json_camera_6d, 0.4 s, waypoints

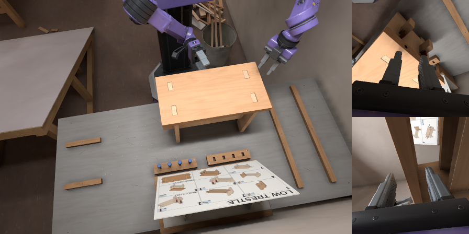R 125 -211 929, 40 83 -40, 6 41 91, 56. L 357 -195 858, -18 51 84, 70 67 -25, 33. Base. Camera 1031, -4 -39 -92
{"right": {"position": [0.125, -0.211, 0.929], "rotation": [-0.914, 0.389, -0.115, 0.059, 0.409, 0.911], "gripper": 0.056}, "left": {"position": [0.357, -0.195, 0.858], "rotation": [0.687, -0.547, 0.479, 0.703, 0.667, -0.247], "gripper": 0.033}, "base": [0.000, 0.000, 0.000]}

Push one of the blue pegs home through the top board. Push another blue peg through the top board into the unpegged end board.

{"right": {"position": [0.129, -0.247, 0.896], "rotation": [-0.916, 0.399, -0.054, -0.037, 0.049, 0.998], "gripper": 0.032}, "left": {"position": [0.241, -0.136, 0.839], "rotation": [0.782, -0.466, 0.415, 0.606, 0.724, -0.330], "gripper": 0.033}, "base": [0.000, 0.000, 0.000]}
